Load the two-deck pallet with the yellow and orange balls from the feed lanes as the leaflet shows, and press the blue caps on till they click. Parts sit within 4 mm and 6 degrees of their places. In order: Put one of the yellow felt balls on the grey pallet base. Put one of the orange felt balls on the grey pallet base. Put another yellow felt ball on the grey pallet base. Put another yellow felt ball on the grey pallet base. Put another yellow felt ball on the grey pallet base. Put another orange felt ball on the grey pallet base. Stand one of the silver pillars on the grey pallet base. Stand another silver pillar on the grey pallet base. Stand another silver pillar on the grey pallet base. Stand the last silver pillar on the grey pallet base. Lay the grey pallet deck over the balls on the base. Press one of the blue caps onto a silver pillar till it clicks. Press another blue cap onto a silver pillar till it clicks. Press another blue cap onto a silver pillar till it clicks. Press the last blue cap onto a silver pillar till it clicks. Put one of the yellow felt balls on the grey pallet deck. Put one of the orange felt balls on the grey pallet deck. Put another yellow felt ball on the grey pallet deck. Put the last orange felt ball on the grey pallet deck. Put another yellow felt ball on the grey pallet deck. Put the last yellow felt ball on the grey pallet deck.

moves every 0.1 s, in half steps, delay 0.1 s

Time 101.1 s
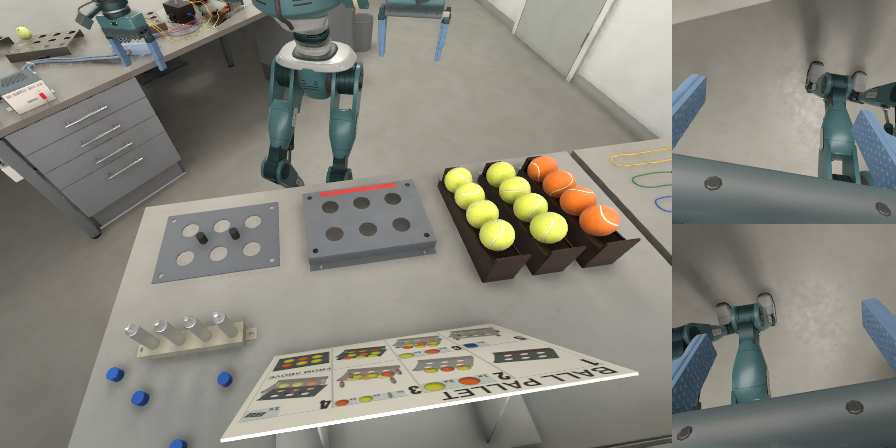C552 R360600473501600500405501530110e330555542 L536583430501600499405501530110e584537487

hold
B502499504
B509497513
B518495525
B527492538
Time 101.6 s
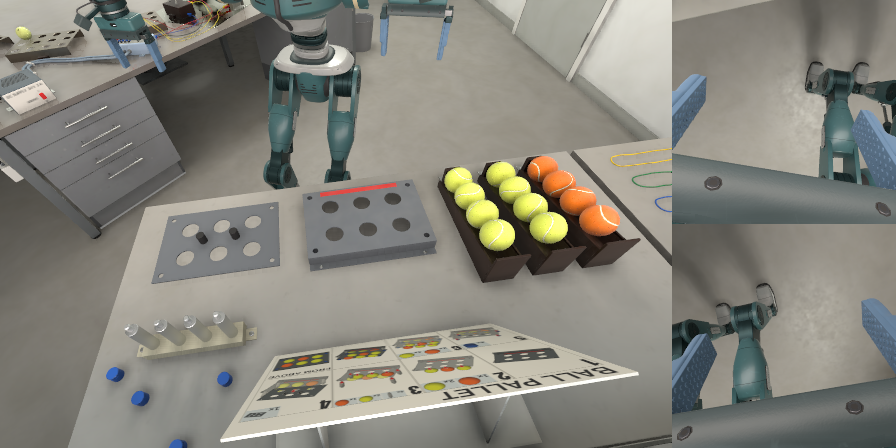C552 R361600468501600500404501527110e329555538 L537582430500600499404501527110e584537488

B534490549
B541488559
B546488565
B549487571
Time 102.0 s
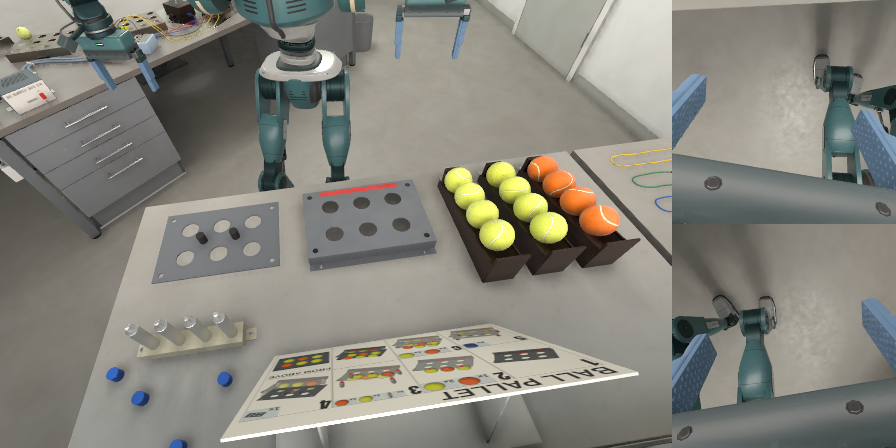C552 R366600438501600500401501512110e324555506 L546583429501600499401501511110e583537493

B551487574
B551487574
B550487572
B547487568
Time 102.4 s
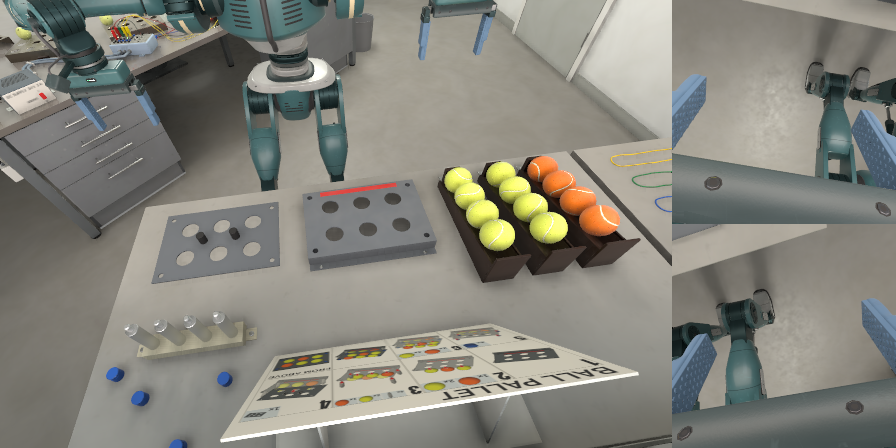C552 R381600398501600500401501489110e325555455 L559583429501600500401501489110e580537500

B543488562
B538490555
B530492544
B523493533
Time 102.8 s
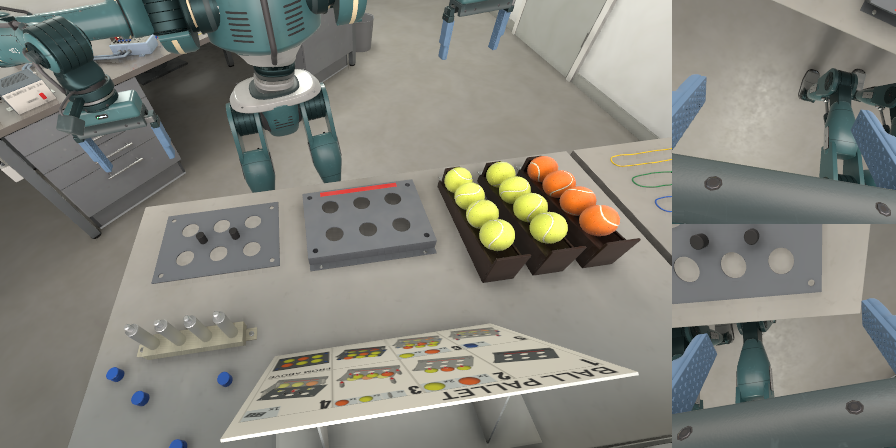C552 R400600368501600501404501471110e335555412 L569583432501600500404501471110e576537506

B514495521
hold
B501500502
B500500501
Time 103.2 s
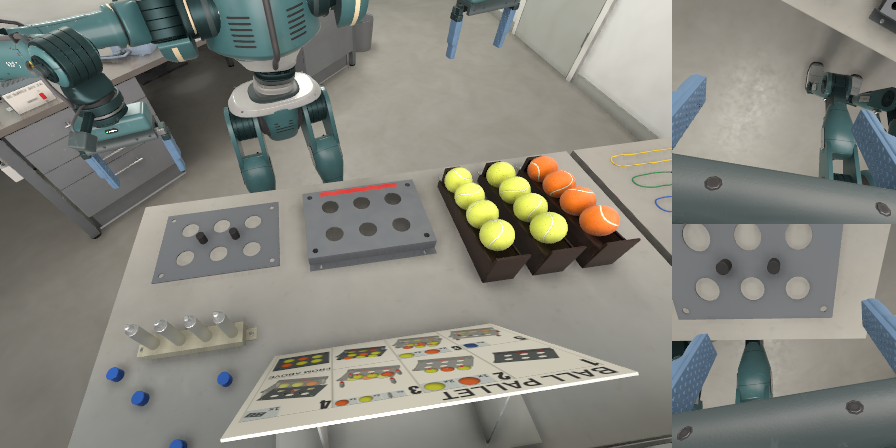C552 R406600361501600501406501466110e341555397 L571583433501600500406501466110e575537508

B502499503
B503499504
B505499506
B505498507
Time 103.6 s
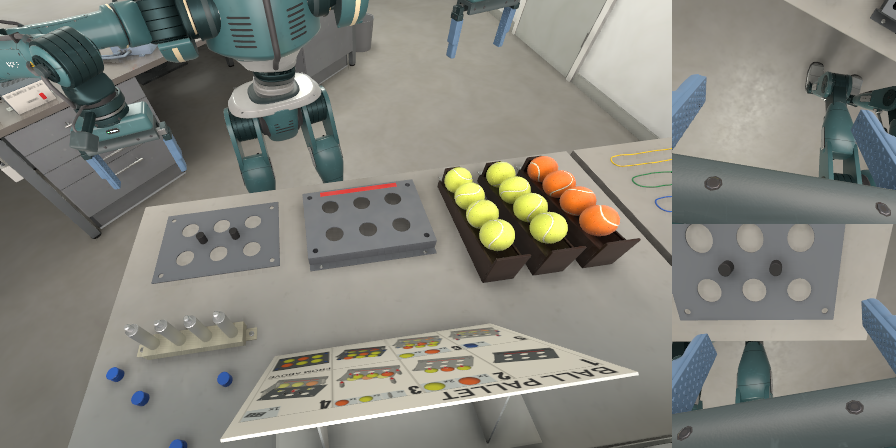C552 R407600360501600500406501465110e341555396 L572583433501600500406501465110e575537508

B506498508
B506498509
B507498510
B508497511
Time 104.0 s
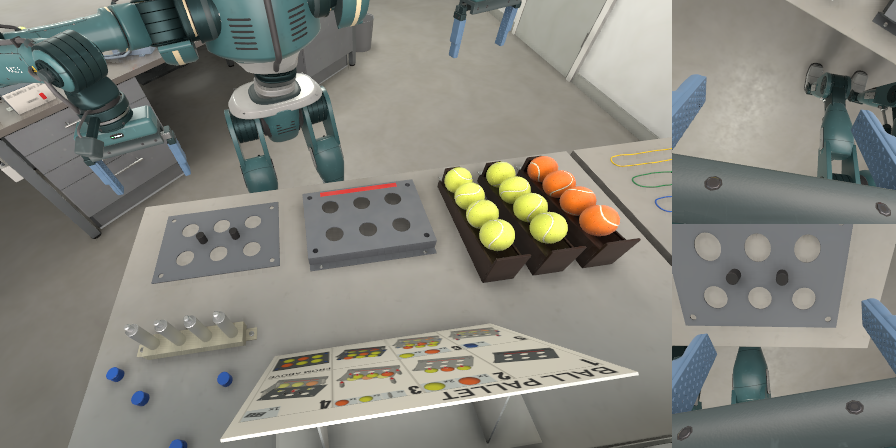C552 R411600356501600500407501462110e343555391 L573583434501600500407501462110e574537509

B508497512
B508497513
B509497513
B510497513
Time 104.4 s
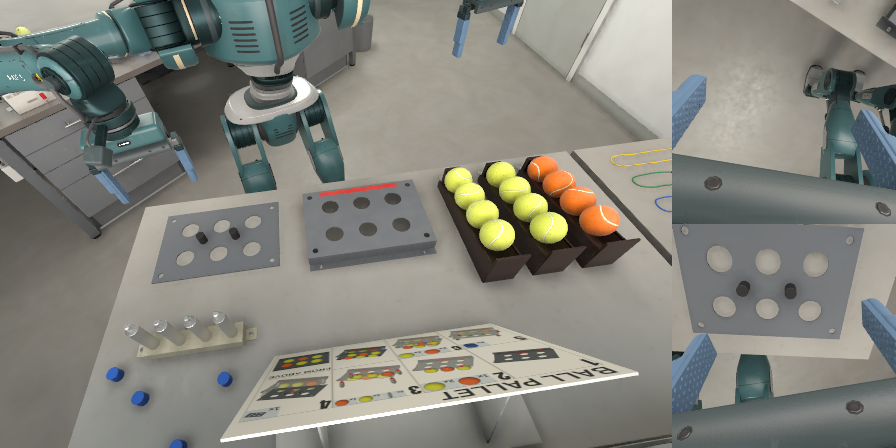C552 R416600351501600500409501459110e347555384 L575583435501600500409501459110e573537510

B510497514
B510497515
B510497515
B510497515
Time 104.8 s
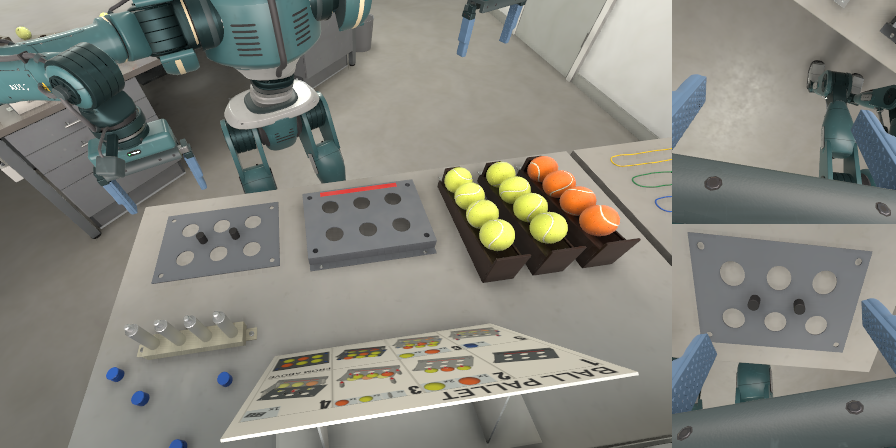C552 R422600345501600501411501455110e352555375 L577583436501600500411501455110e572537510

B510497514
B510497514
B510497514
B509497515
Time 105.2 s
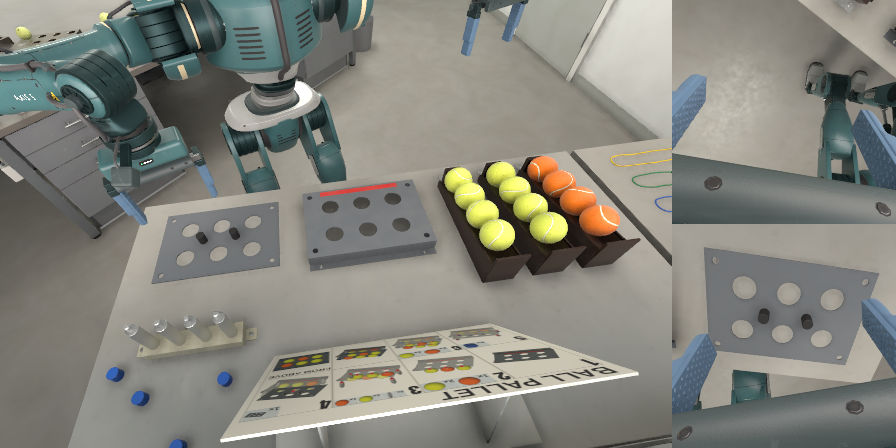C552 R428600340501600501413501451110e357555366 L580583437501600500413501451110e571537511

B509497514
B509497513
B509497512
B508497511
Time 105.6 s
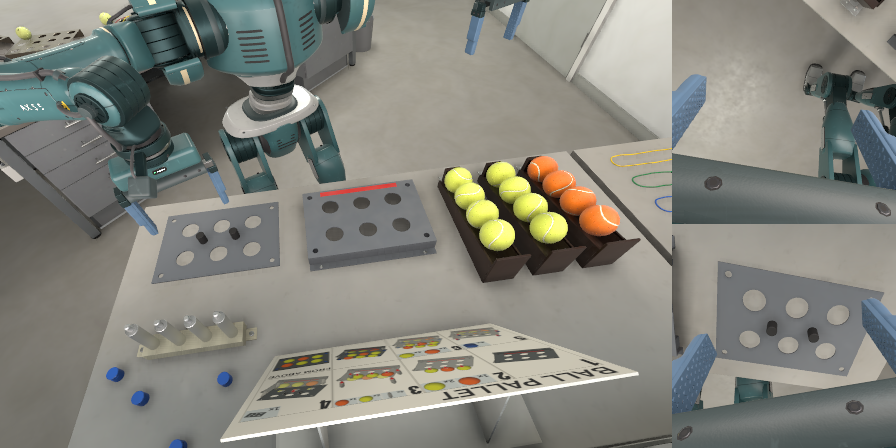C552 R434600335501600501415501447110e362555358 L582583439501600500415501447110e570537512

B507498511
B506498510
B506498509
B505498508
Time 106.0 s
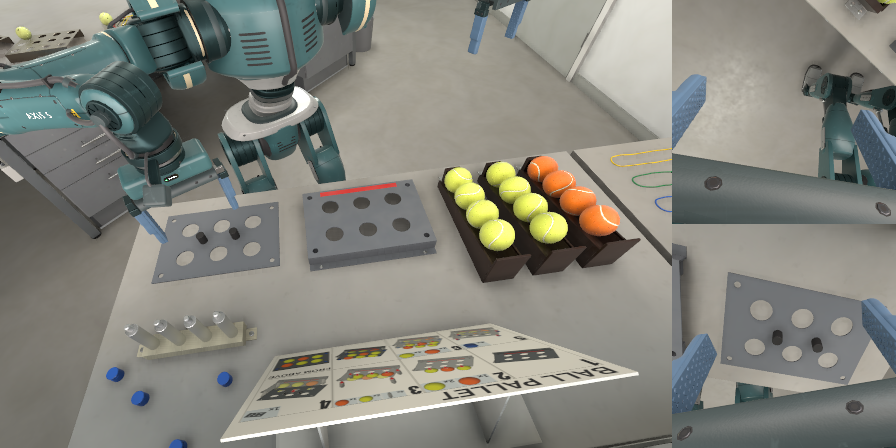C552 R439600331500600501417501445110e366555352 L583583440501600500417501445110e569537513

B505499506
B504499505
B503499504
B502499503
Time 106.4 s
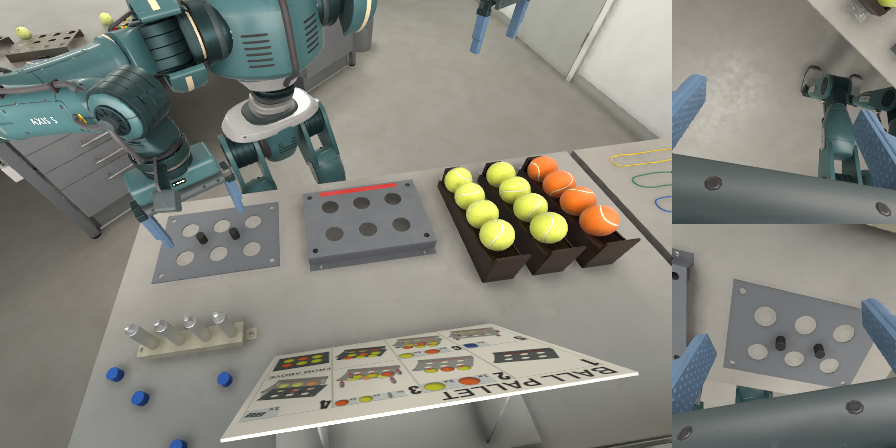C552 R442600329500600501418501443110e369555348 L584583440501600500418501443110e569537513

hold
hold
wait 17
L501502502
L503506505500498500500
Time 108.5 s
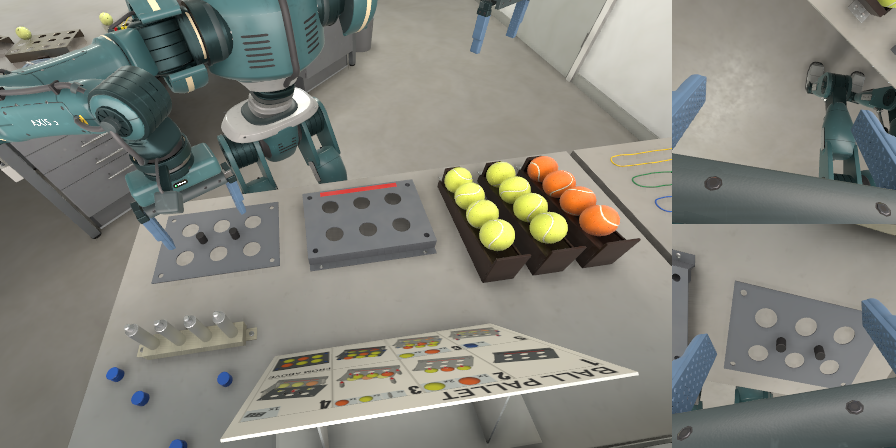C552 R443600329501600501418501443110e370555347 L584583440501600500418501443110e568537514

L507512510499496503500e498508508
L507516514501496504500e498510511
L509520516501494504500e499516513
L510526518501494504500e499518513
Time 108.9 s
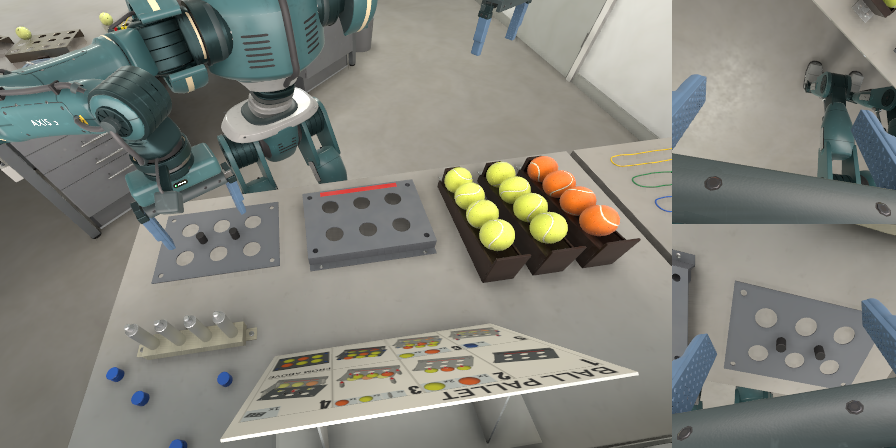C552 R443600329501600501418501443110e370555347 L585585443499600500419499441110e568538515

L509532520500494507500e499522516
L508538522500492507500e499526516
L506542520500492507500e500532514
L502548518500494510500e502536511
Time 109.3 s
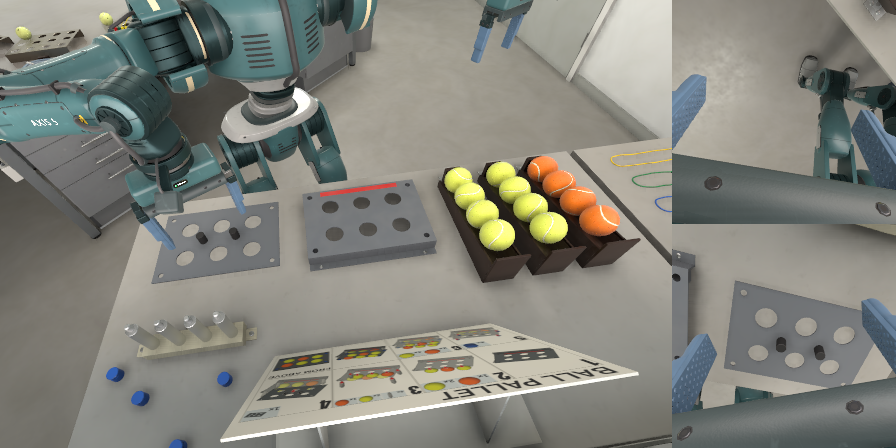C552 R443600329501600501418501443110e370555347 L587592447494600500423495437110e568544518

L500552514501496512500e502536511
L495558511501498512500e505544507
L491562504501498512500e507550503
L488562494498500511500e509550496
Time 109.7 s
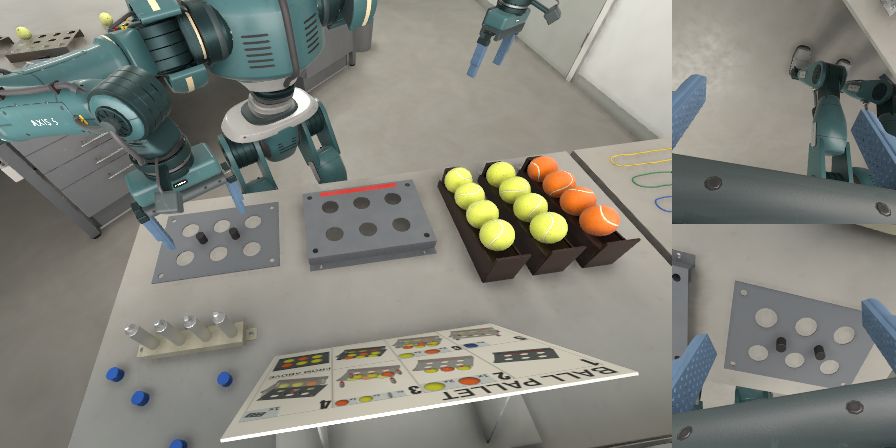C552 R443600329501600501418501443110e370555347 L587604450486599500426489434110e569552521

L486562476494504512500
L483558458491506511500
L477556443490508510500e521560466
L475550432490512507500e521548456
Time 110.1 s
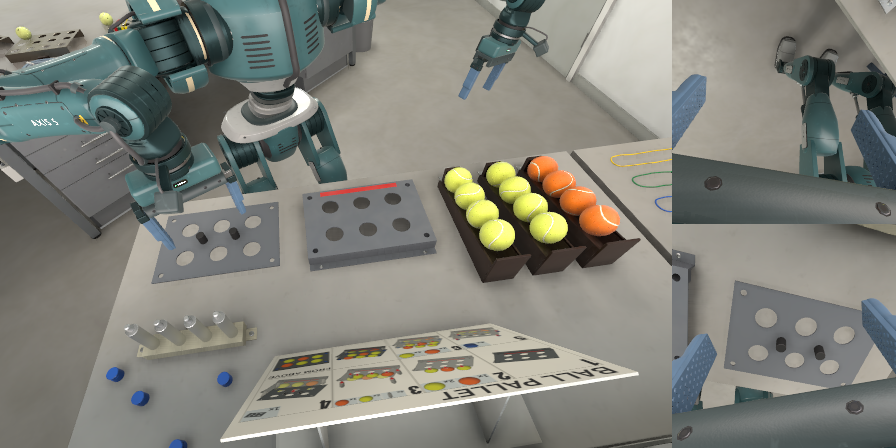C552 R443600329501600501418501443110e370556347 L584617445477597496426480436110e571565518

L472540424491516504500e523538445
L468538422492520503500e523532438
L468530422493520497500e521526435
L469522424494520495500e518518431
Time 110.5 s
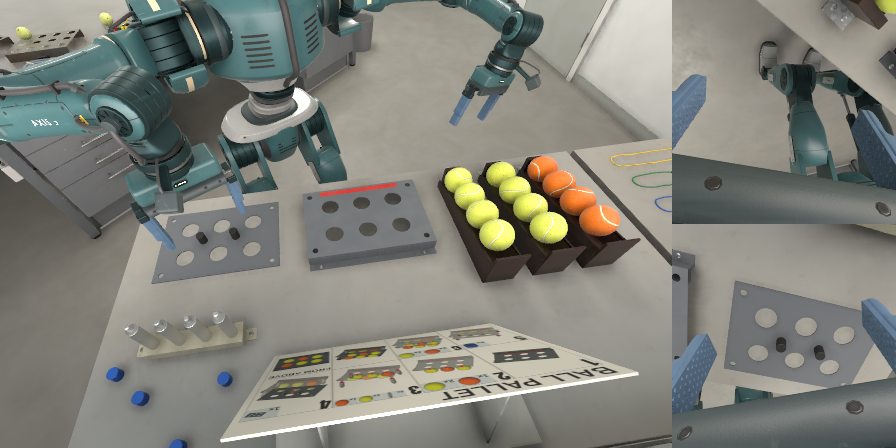C552 R443600329501600501418501443110e370555347 L578627429472596493420472447110e576574506

L470518428497522492500e518502431
L475512435498522489500e516494431
L480506439498522487500e513486438
L483504446500522486500e510480437
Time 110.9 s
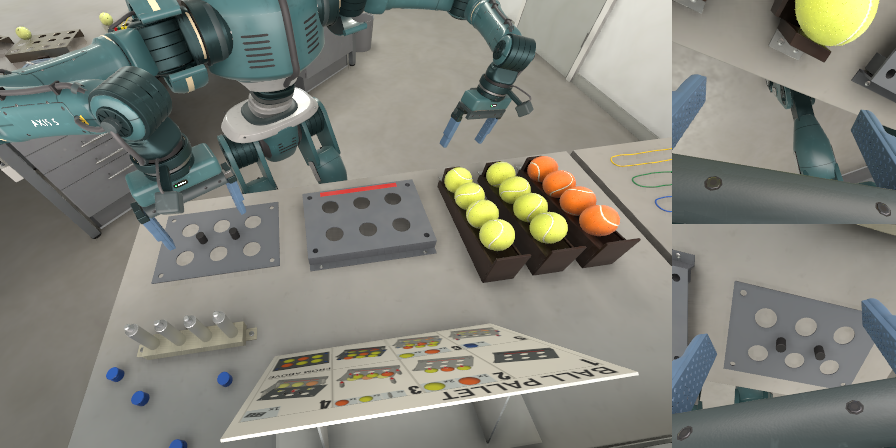C552 R443600329500600501418501443110e370555347 L572631413476597495411476462110e580576491

L489500452500520486500e507478447
L493498458499516484500e504474453
L495496465500514483500e503470454
L500494471501514484500e500474458
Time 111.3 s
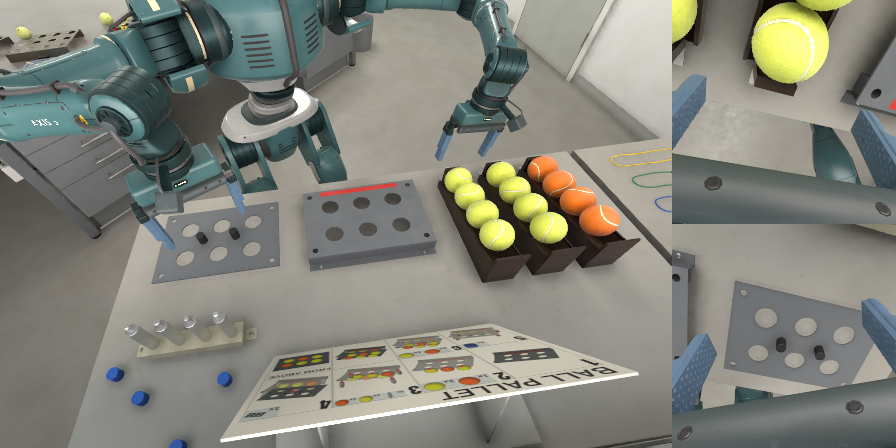C552 R443600329500600501418501443110e370555347 L569632402487599497404487476110e582571478

L503494476501512487500e499480467
L504494481500508490500e499478474
L504496488502506492500e499480481
L502496492500504493500
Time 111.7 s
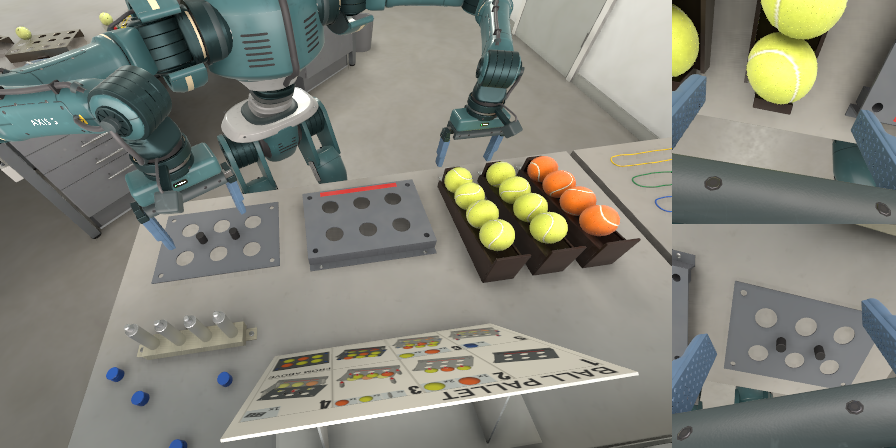C552 R443600329500600501418501443110e370555347 L569630397497600499401497484110e582565471

L501498494
hold
hold
L500510500500500500470
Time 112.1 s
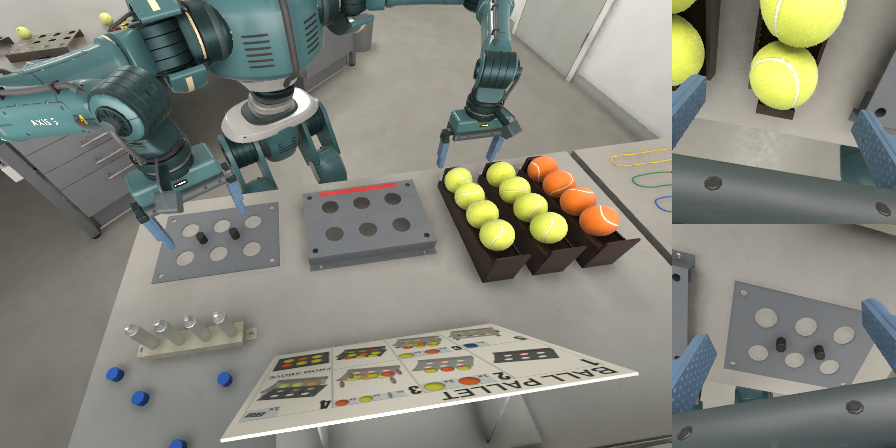C552 R443600329501600501418501443110e370555347 L570630395500600499401500486110e581564469

L500522500
L500540500
L501556502
L499560503
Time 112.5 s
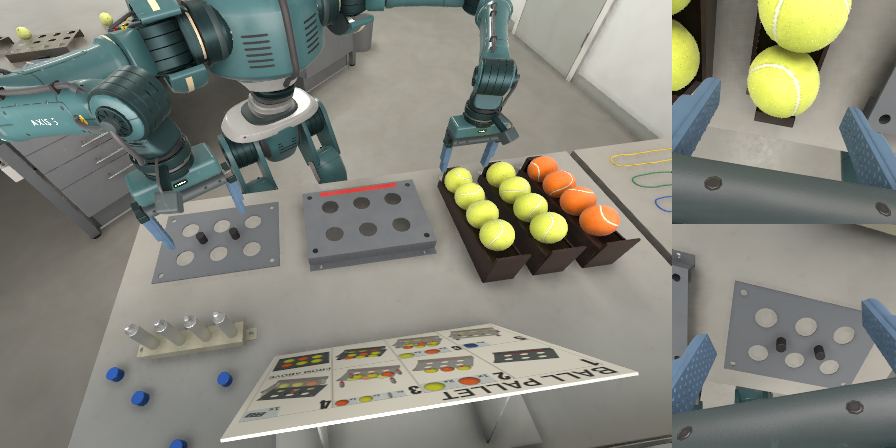C552 R443600329501600501418501443110e370555347 L570635395500600499401500486086e581566468

L498554501
L500538500
L500524500500500500500
L500510500
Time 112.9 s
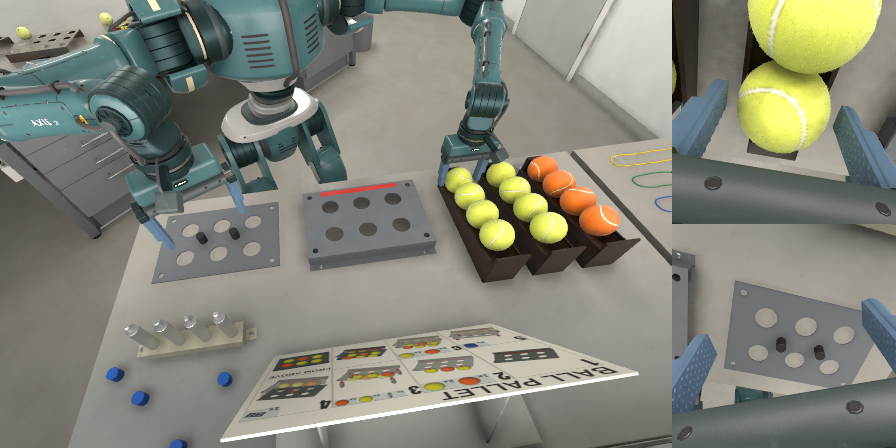C552 R443600329501600501418501443110e370555347 L570646396500600499401500486080e581571467

hold
hold
L500500500500500500475
hold
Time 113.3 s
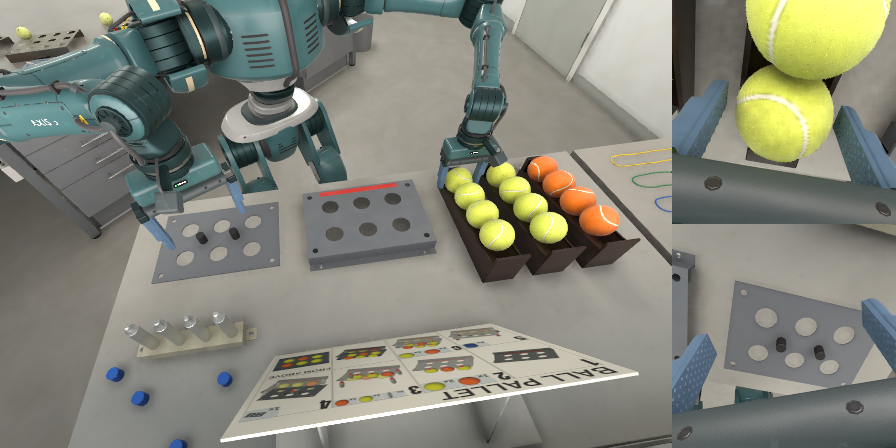C552 R443600329501600501418501443110e370555347 L570648396500600499401500486080e581572467

hold
hold
hold
hold
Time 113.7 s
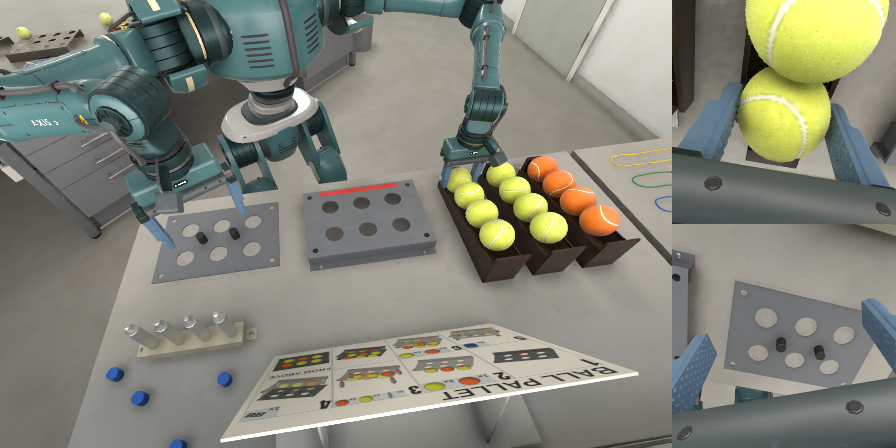C552 R443600329501600501418501443110e370555347 L570648396500600500401500486060e581572467

L500492500
L500478500e502482499
L500460500e502478503
L502444499e503478508
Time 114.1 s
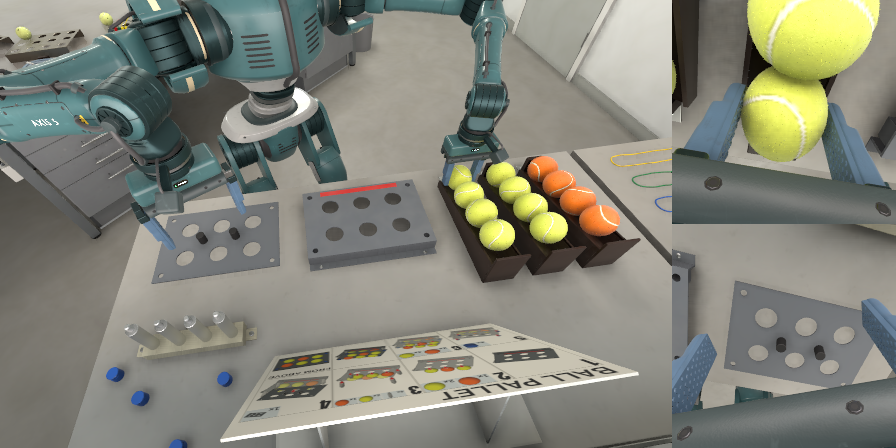C552 R443600329501600501418501443110e370555347 L570644396500600500401500486057e581570467

L489446495e501482497
L472458488e499484488
L448476477e496488469
L423488466
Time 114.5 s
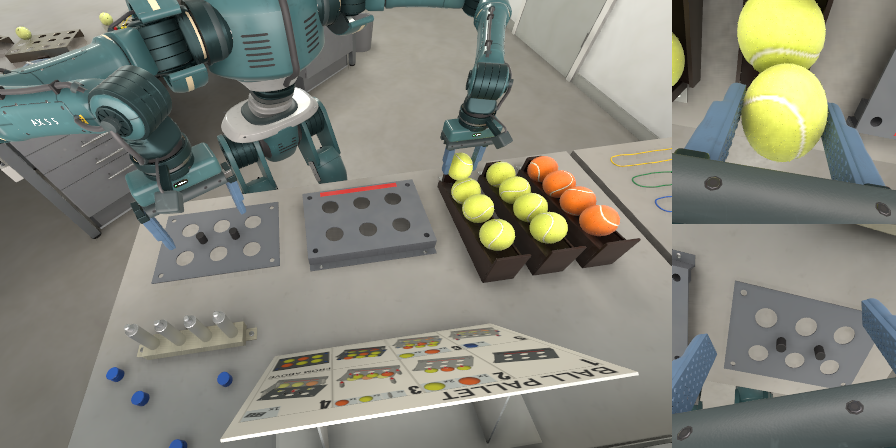C552 R443600329500600501418501443110e370555347 L566634394500600499401500486056e581566467

L406492458
L399498455
L399502455
L398502454e465502417
